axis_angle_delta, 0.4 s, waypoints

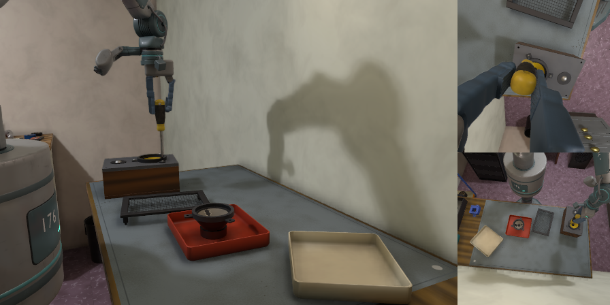R 349 479 1058, 0 -1 -100, -100 -3 0, 28. Base. Camera 365 -644 1140, 18 96 -19, 98 -19 -2

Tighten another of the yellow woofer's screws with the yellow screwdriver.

position: -0.1 0.1 -0.9; rotation: 0.04 -0.02 -1.00 7.0; gripper: 0.0
base: 0.0 0.0 0.0
